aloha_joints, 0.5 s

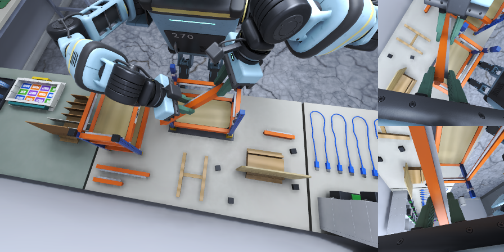R joints 127 17 -85 78 -48 76 -50, 489 51 359, -24 59 -77, -93 -37 0, 25. L joints 144 40 -84 98 -59 92 -4, 457 134 438, 10 -31 -95, -93 -36 2, 25. Torso joints 436. Base. Camera 717 119 834, -33 -11 -94, -19 98 -5
[2.511, 0.692, -1.468, 1.703, -1.037, 1.606, -0.069, 0.23, 2.224, 0.303, -1.487, 1.356, -0.846, 1.318, -0.876, 0.23, 0.436, 0.000, 0.000, 0.000]

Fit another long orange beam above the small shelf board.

[2.510, 0.691, -1.468, 1.704, -1.038, 1.605, -0.069, 0.35, 2.224, 0.303, -1.488, 1.356, -0.847, 1.317, -0.875, 0.00, 0.436, 0.000, 0.000, 0.000]
